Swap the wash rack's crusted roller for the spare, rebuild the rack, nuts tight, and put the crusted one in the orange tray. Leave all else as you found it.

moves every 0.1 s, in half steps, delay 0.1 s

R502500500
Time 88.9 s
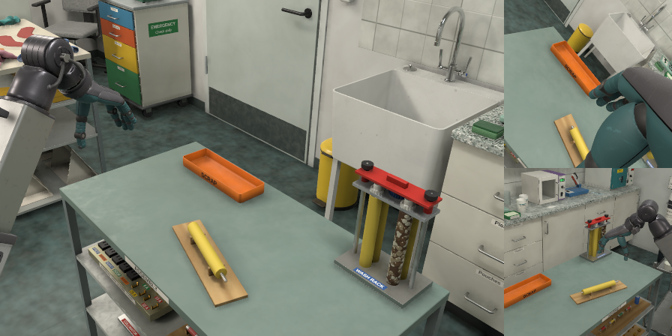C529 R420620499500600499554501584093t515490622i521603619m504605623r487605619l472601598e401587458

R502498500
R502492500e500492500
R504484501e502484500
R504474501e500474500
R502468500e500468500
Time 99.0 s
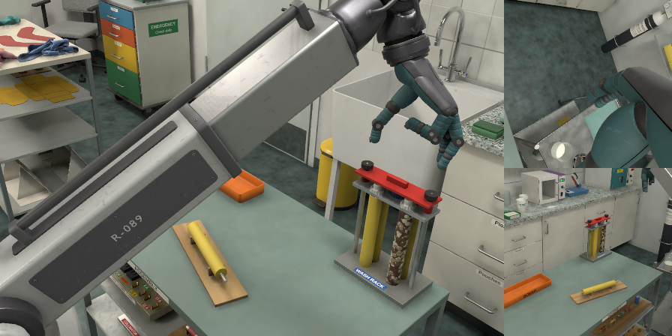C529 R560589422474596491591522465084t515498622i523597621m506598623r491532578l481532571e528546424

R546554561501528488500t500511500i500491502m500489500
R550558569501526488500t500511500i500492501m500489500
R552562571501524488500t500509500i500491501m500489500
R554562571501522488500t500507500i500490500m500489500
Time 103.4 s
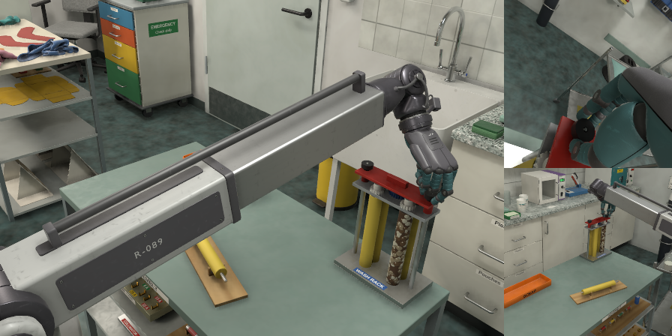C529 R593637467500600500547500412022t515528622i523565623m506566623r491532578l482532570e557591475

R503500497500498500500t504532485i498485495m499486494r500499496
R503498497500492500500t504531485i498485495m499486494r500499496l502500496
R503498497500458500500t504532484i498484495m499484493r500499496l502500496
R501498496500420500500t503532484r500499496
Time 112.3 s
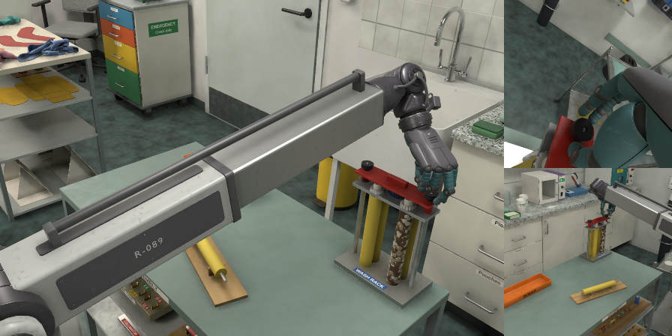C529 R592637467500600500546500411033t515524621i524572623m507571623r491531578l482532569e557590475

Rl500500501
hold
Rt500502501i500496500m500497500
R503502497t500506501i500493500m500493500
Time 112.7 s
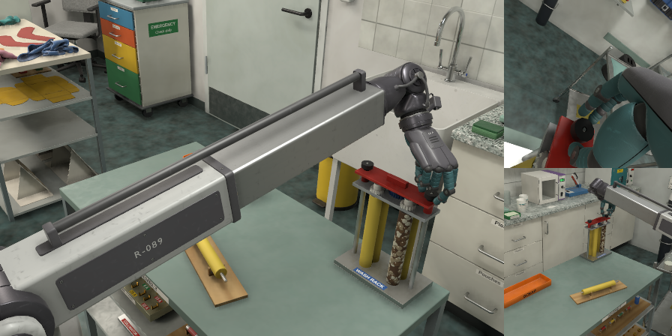C529 R592637467500600500546500411032t515524622i524571623m507571623r491531579l482532570e557590475

Rt500509500i500490499m500490500
R502502498500498500500t500505500i500494500m500495500
R502500498500476500500t500500499m500498500
R502500498500436500500t501507498m500498499r500500498l501500500
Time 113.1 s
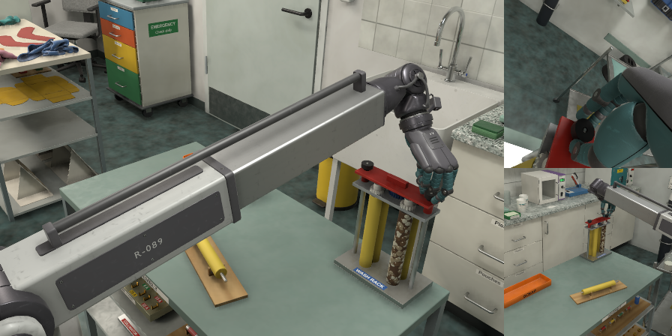C529 R593637467499600500557500418022t515527622i524564623m506564623r491531579l482532570e556590474

R500500498500408500500t501513496i499495499m500495498r501499496l501500497
R500500498500398498500t502517495i499493498m499493497l502499496
R500500498500396498500t501516495r500499496l502499496
R500498498500396500500t501516495i498492498m500492497r500499496l502499496
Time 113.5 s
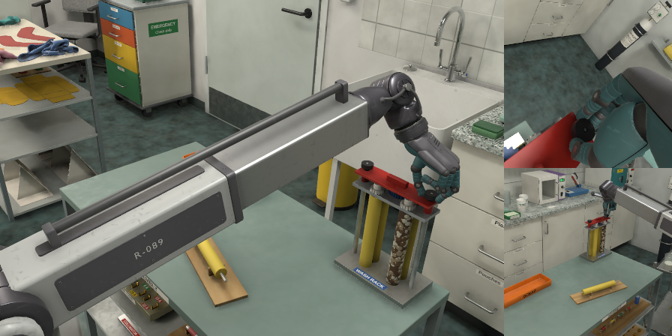C529 R593637467499600499595500470020t516529622i524564623m506564623r492530575l483531566e545591458

R500498498502396500500r500499496l501499496
R500498498502398498500t500515495i498491498r500499496l501499496
R500498498502398498500r500499496l501499496
R502500498502398500500t499515495r500499496
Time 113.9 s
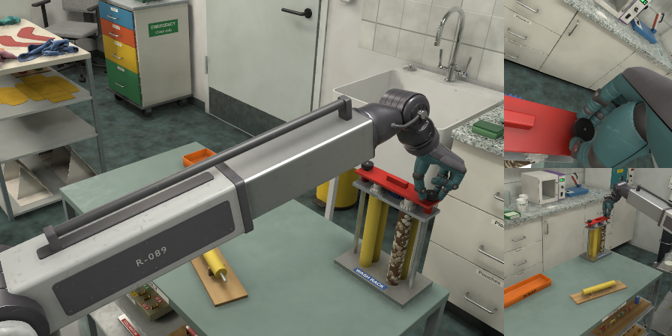C529 R593637467500600499590501544020t516530622i524565623m506564623r492529571l484530561e548591440

R502500498502396500500
R502500498502396502500r500499496l500501499
R502500498502396502500
R502500498502396502500r500500496l500501499
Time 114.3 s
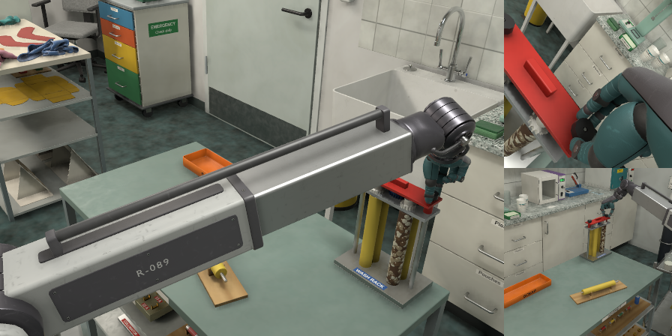C529 R592637467500600499525501597020t515529622i524564623m507564623r492528568l484530558e564590431

R502500498502420502500
R502498498502458502500
Rr500500497l500500499
hold
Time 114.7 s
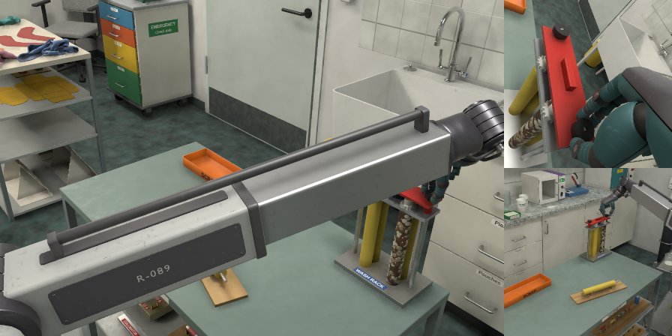C529 R593637467500600500497500600020t516529622i524565623m507564623r492528565l483531557e574590430

hold
R500498498t499508498i499495499m500496499r500500499
R501496496500502500500t500499500i500499500m500499500r500500501l500500501
Ri500501500m500501500
R500498498500508500500t500499500
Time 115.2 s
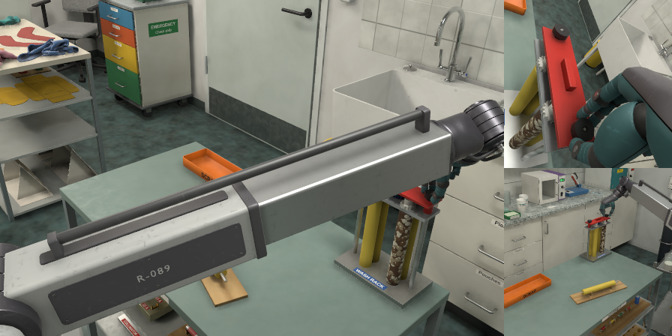C529 R593637467500600500498500600023t516528622i524566623m507565624r492528566l483531557e574590430

R500498498500544500500t500499500i500501500m500500499
R500498498500582500500t500499500m500501500
R498498498500598500500t500495500i500505500m500505500r500500501l500500501
R498500500500602500500m500507500r499501505l500500502
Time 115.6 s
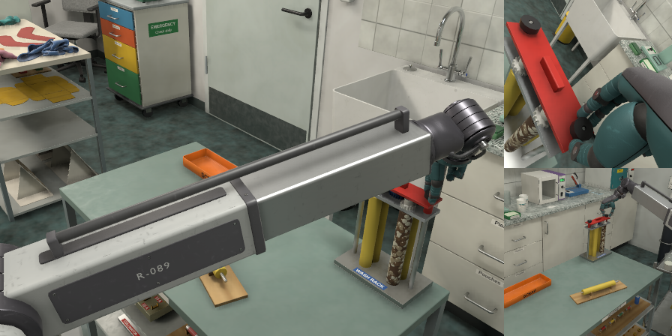C529 R593636467499600499546501589026t516526622i524568623m507568623r492528566l483531557e561590431

R500500500500604498500t500497500m500506499r499501506l500500508
R500500500500604498500m500502500r499502508l499501507
R500498502500604498500r500502507l499501507
R500498502498602498500
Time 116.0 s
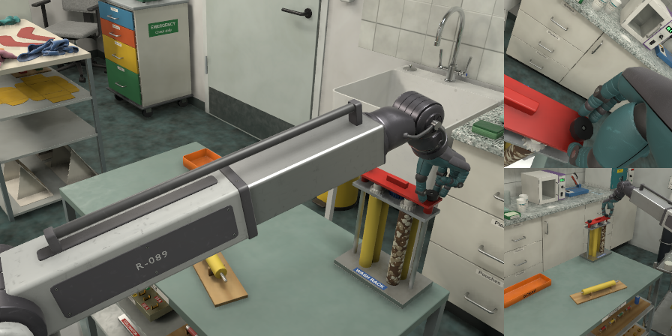C529 R592637467498600500595501532034t515523622i524572623m507572623r491530575l482531565e547590442

R502500502498604498500l500501506
R502500500498604500500r500501501
R502500500498604500500
R504500501498604500500
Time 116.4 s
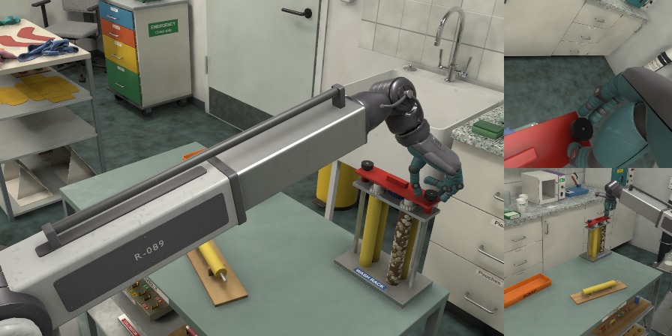C529 R592636467499600501591501458033t515523622i524572623m507572623r491531578l482532570e546590460

R504502501498604500500
R502502500498598502500
R502500498498562502500
hold
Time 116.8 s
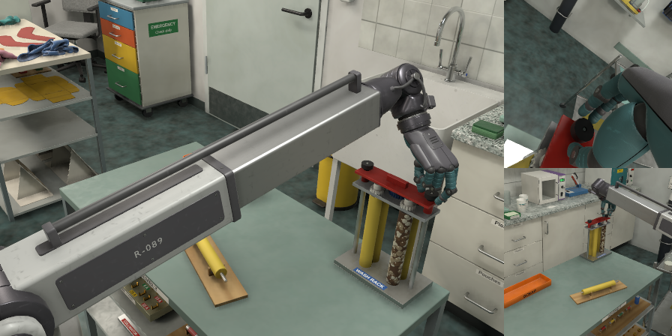C529 R593636467500600500548500412033t515523622i524572623m507572623r491532578l482532570e557590475

R500500498
hold
hold
R502500498500502500500
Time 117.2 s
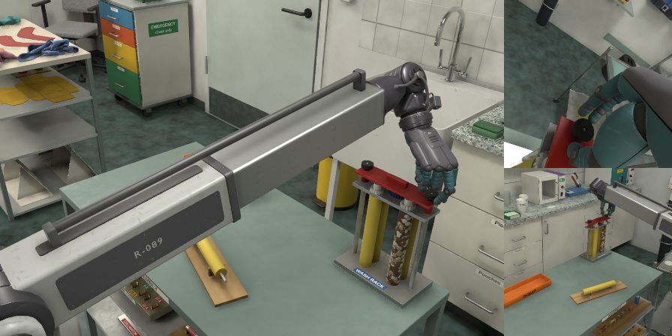C529 R593636467500600500546500411033t515523622i524572623m507572623r491532578l482532570e557590475

Rt500504500i500495500m500495500
R501500496500498500500t500507500i500493500m500492500
R501502496t499510500i500493500m500492500
Rt499505500i500493499m500494500
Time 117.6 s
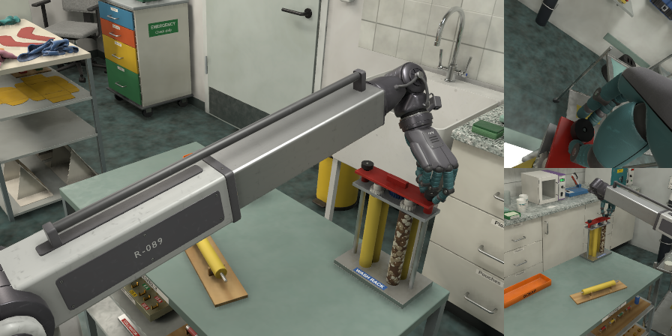C529 R592637467500600500547500412023t516528623i524566623m507565623r491532578l482532570e557590475

R502500498500476500500t500502499i500497500m500498499
R502500498500436500500t501508497i499495499m499495498r500499498l501500499
R500500498500408500500t501514495i499494499m499493497r500499496l501499496
R500500498500398500500t501516494i499493498m499492496l502499496
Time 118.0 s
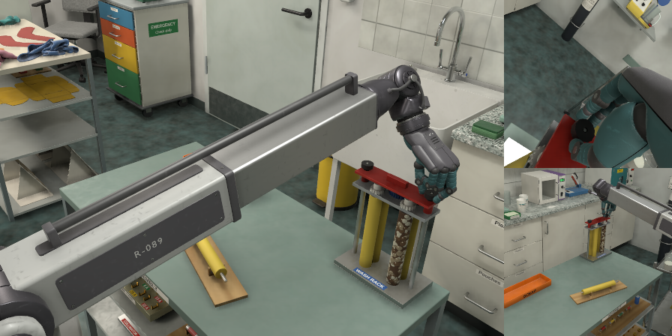C529 R593637467499600499583501444020t516529622i524564623m506564623r492531576l482531567e550590467

R500500498500396500500t501516495i499492498m500492497r500499496l502499496
R500498498500396498500t500516495r500499496l501500496
R501498496502396498500i498492498r500499496l501499496
R501498496502398500500r500499496l501499496
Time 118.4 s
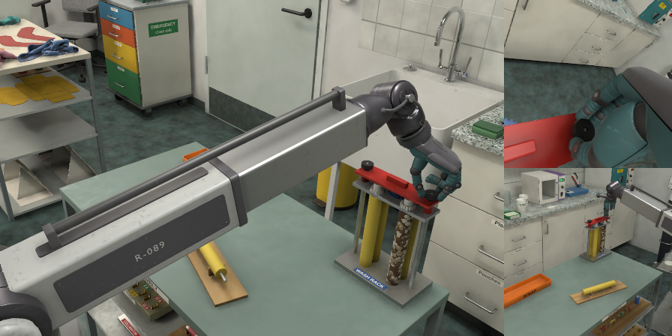C529 R592637467499600499600501508019t516529622i524563623m506564623r492530572l483531563e545590449

R503498497502396500500m500491497r500499496l501500496
R503500497502396500500
R503500497502396500500t500515495r500499496
R502500498502398500500r500499496l500500498
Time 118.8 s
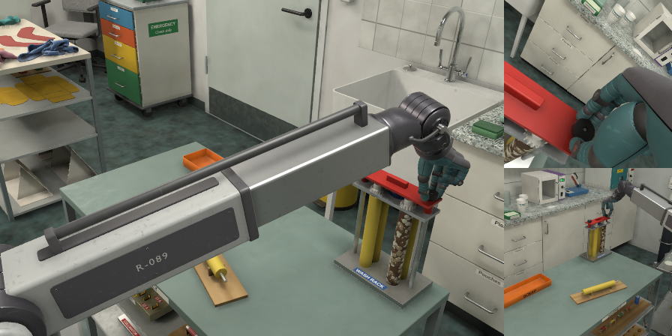C529 R592637467500600499566501575020t516529622i524564623m506564623r492529569l484531559e555590434

R502500498502398500500
R502500498502396502500r500500496
R502500498502418502500
R502500498502458502500
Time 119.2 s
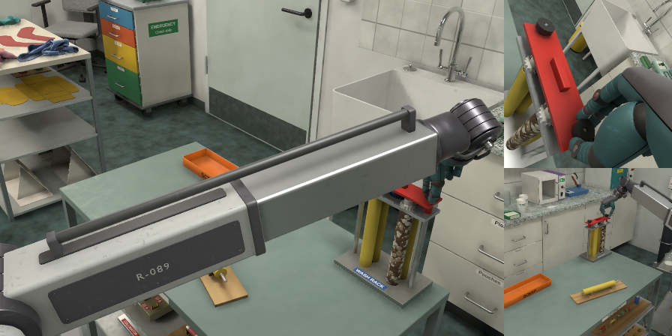C529 R592637467500600500503500600020t516529622i524564623m507564623r492528566l484530557e572590430

hold
hold
R502498498t499512497i499494499m500494498
R502498498500502500500t500504499i500498500m500498499r500500499
Rt500499500i500500499m500501500r500500501
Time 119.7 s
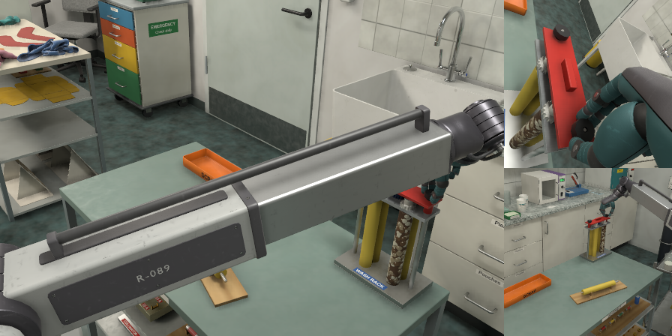C529 R592636467500600500498500600020t516529622i524564623m507564623r492528565l484530557e574590430

R500498498500508500500i500501500r499500500
R500498498500544500500t500499500r500500499
R500500498500582500500t500499500i500501500m500501500r500500499
R500500498500600500500t500497500i500503500m500503500
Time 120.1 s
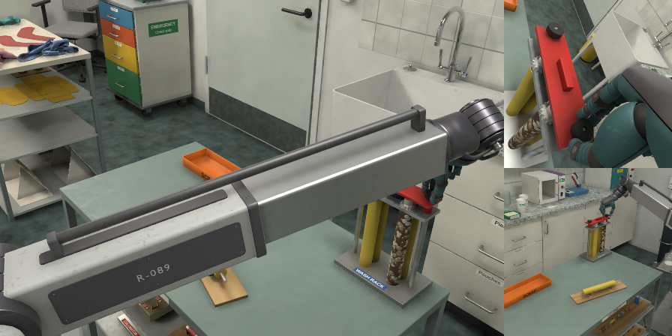C529 R592636467500600499520501598023t516527622i524565623m507566624r492528566l484530557e566590430

R500498498500602500500t500495500i500508499m500506499r500500503l500500502
R500498498500604498500t499497500i499508499m500506499r500501505l499501508
R500500500500604498500i500504499m500503499l499500507
R500500502500602498500i500499500r500501503l499501510
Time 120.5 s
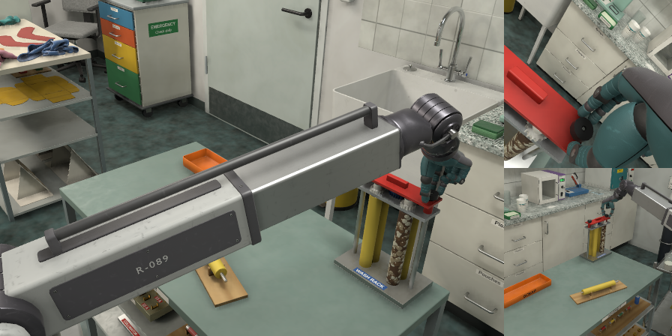C529 R592636467498600500582502557034t516524622i524573623m507572623r492529570l483531561e549590438

R502500502500604498500i500498500r499501503
R502498502498604498500r499501503
R502500500498604500500r499501503
R502500500498604500500r500501503l501501502
